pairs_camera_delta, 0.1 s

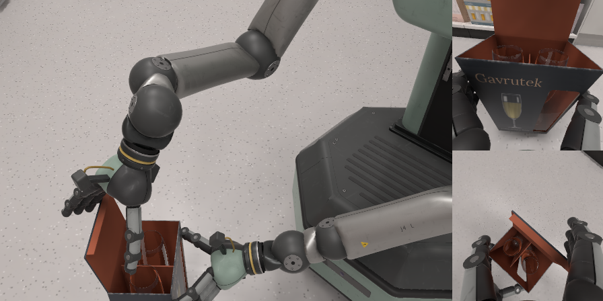R -200 137 759, -42 83 36, -70 -55 46, 126, tips 0 -75 145, 23 74 147, 0 74 147, -23 74 147. L -103 232 882, -96 21 19, 0 -68 73, 126, tips 0 91 135, 23 -91 135, 0 -90 136, -23 -90 136. Camera 982, 0 -73 -68

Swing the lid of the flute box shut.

R: position x=+27 y=-4 z=-8 rotation rx=-3.0 ry=+5.8 rz=+1.2 thumb thumb_x=+0 thumb_y=+0 thumb_z=+0 index index_x=+0 index_y=+0 index_z=+0 middle middle_x=+0 middle_y=+0 middle_z=+0 ring ring_x=+0 ring_y=+0 ring_z=+0 | L: position x=+0 y=+1 z=+0 rotation rx=+0.0 ry=+0.0 rz=-0.1 thumb thumb_x=+0 thumb_y=-6 thumb_z=+4 index index_x=+0 index_y=+5 index_z=+3 middle middle_x=+0 middle_y=+2 middle_z=+1 ring ring_x=+0 ring_y=+2 ring_z=+1
